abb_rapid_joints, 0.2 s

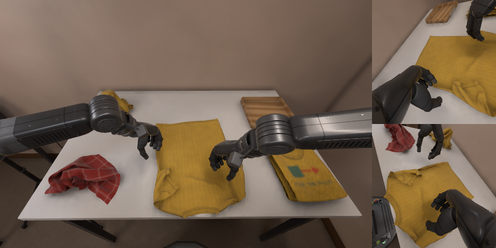R joints 113 49 -122 130 74 -46 50, 351 -116 878, -25 -2 -97, 76 61 -21, 38, tips 15 21 124, 21 73 125, 4 74 125, -13 74 122, -27 75 109. L joints 85 50 -87 116 74 -62 37, 426 120 882, -23 -2 -97, -81 56 18, 37, tips 15 -21 124, 21 -73 125, 4 -73 125, -13 -73 121, -27 -75 109. Torso joints 257. Base. Head 0 42. Camera 111 0 1347, 69 0 -72, 0 -100 0
T_ROB_R: MoveAbsJ [113.1,49.0,-122.2,130.0,74.0,-45.6,50.4], vmax, fine, tool0;
T_ROB_R: g_MoveTo 37.7;
T_ROB_R: Set_thumb [15.4,20.7,124.2];
T_ROB_R: Set_index [21.2,73.4,125.2];
T_ROB_R: Set_middle [4.0,73.5,124.8];
T_ROB_R: Set_ring [-12.9,73.8,121.7];
T_ROB_R: Set_little [-27.4,75.4,109.1];
T_ROB_L: MoveAbsJ [84.9,50.4,-87.5,116.4,74.0,-62.2,37.2], vmax, fine, tool0;
T_ROB_L: g_MoveTo 37.4;
T_ROB_L: Set_thumb [15.0,-20.6,124.3];
T_ROB_L: Set_index [20.8,-73.0,125.4];
T_ROB_L: Set_middle [3.9,-73.2,125.1];
T_ROB_L: Set_ring [-12.6,-73.1,121.5];
T_ROB_L: Set_little [-27.1,-74.9,109.3];
Set_torso [256.6];
Set_base [0.0,0.0,0.0];
Set_head [0.0,41.9];

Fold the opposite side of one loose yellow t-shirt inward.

T_ROB_R: MoveAbsJ [112.8,45.9,-122.6,129.2,74.0,-42.2,44.7], vmax, fine, tool0;
T_ROB_R: g_MoveTo 38.0;
T_ROB_R: Set_thumb [15.5,20.5,124.2];
T_ROB_R: Set_index [21.2,73.5,125.2];
T_ROB_R: Set_middle [4.0,73.6,124.8];
T_ROB_R: Set_ring [-12.8,73.8,121.7];
T_ROB_R: Set_little [-27.4,75.1,109.0];
T_ROB_L: MoveAbsJ [85.7,50.3,-88.1,110.5,78.9,-58.2,22.9], vmax, fine, tool0;
T_ROB_L: g_MoveTo 37.5;
T_ROB_L: Set_thumb [15.1,-21.0,124.3];
T_ROB_L: Set_index [21.2,-72.4,125.3];
T_ROB_L: Set_middle [3.9,-72.8,125.6];
T_ROB_L: Set_ring [-12.6,-72.6,121.5];
T_ROB_L: Set_little [-27.0,-75.1,109.3];
Set_base [0.1,0.2,0.0];
Set_head [-0.2,41.9];
